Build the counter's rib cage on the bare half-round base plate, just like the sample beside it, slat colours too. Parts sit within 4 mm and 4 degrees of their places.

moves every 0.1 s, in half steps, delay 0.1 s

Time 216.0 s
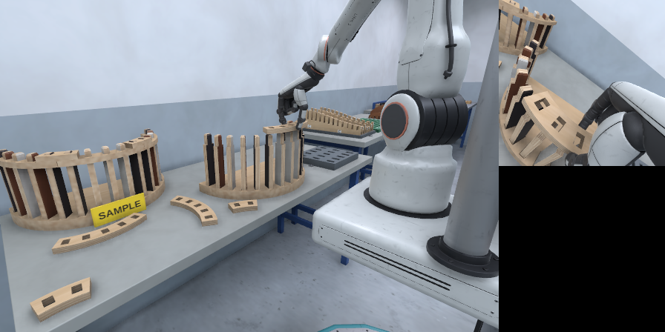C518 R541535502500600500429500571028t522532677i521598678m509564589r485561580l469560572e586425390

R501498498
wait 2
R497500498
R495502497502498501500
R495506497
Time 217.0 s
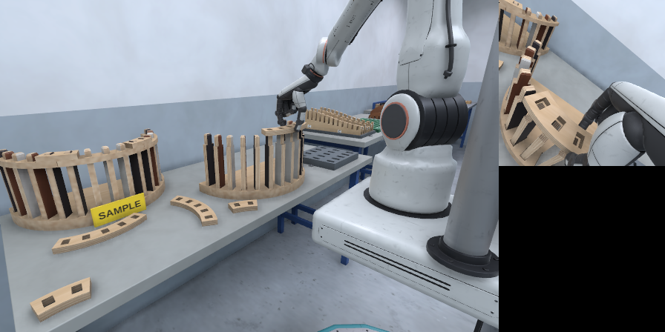C518 R539537502499600501428499570028t522532677i521598678m509564589r485561580l469560572e585425391

R501512498
R501512498
R501512498
R501508498
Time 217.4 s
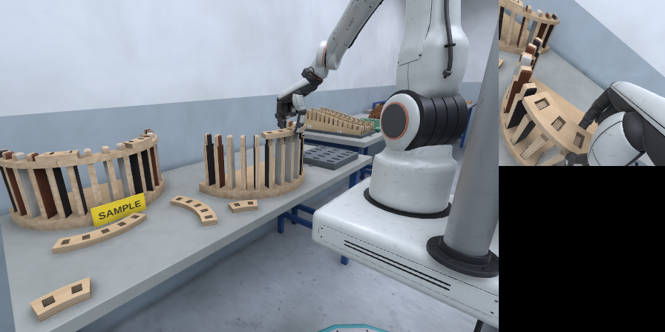C518 R539540502499600501428499570028t522532677i521598678m509564589r485561580l469560572e585426392

hold
Rt500512498
hold
R500500500
R500508500
R501518498
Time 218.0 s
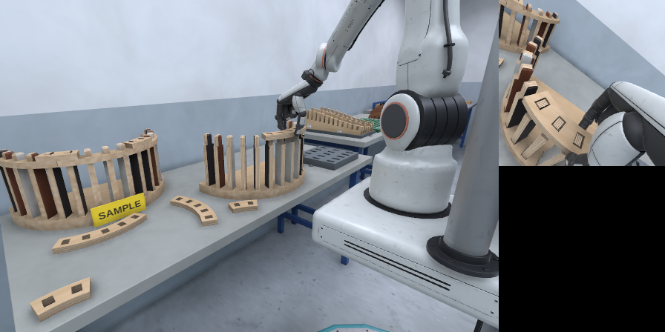C518 R539541502499600501428499570028t522532677i521598678m509564589r485561580l469560572e585426393

R501524498
R501524498
R501518498
R501510498
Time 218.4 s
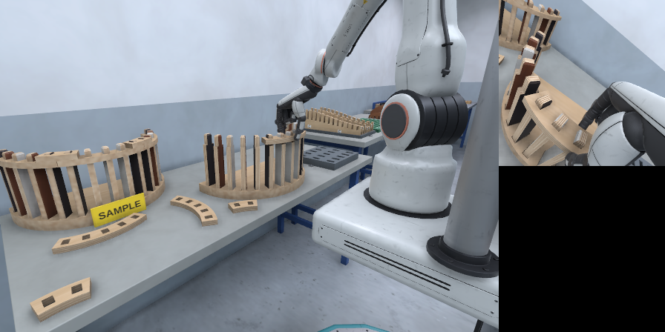C518 R539546502499600501428499570028t522532677i521598678m509564589r485561580l469560572e585426396

R501504498
hold
hold
Rt500506499i501494499
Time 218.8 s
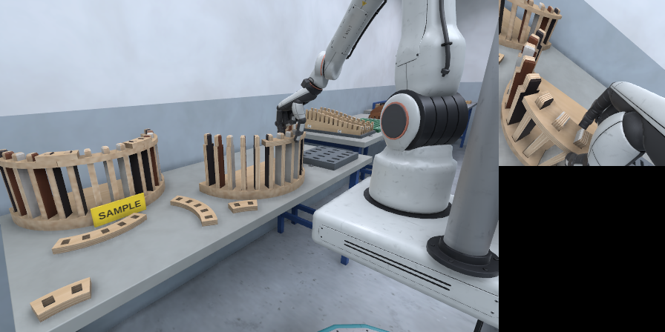C518 R539547502499600501428499570028t522532677i521598678m509564589r485561580l469560572e584426396

R501500498t499500500i500499500
Rt500499500i500501500
R501498498t500498500i500501500
Rt500498500i500502500
R501496498t500497500i500502500
Rt500494500i500509500m500499506r500497504l501497503
Rt500496500i500507500m500499508r500498504l500498504
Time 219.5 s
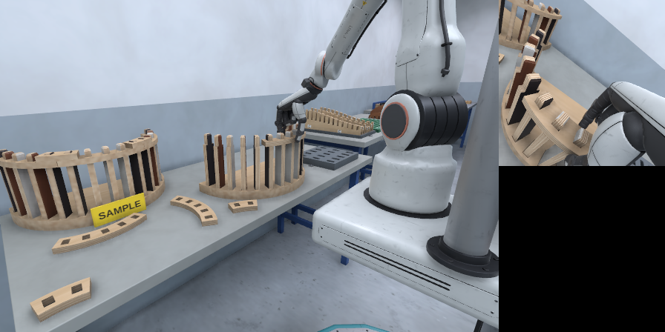C518 R539547502499600501428499570033t522528677i521602678m509564589r485561580l469560572e584426396

Rm500501510r500497509l501497508
Rm500500509r500499507l500499505
R498496499m500499507
R498482499m500499505r500500503l501500502
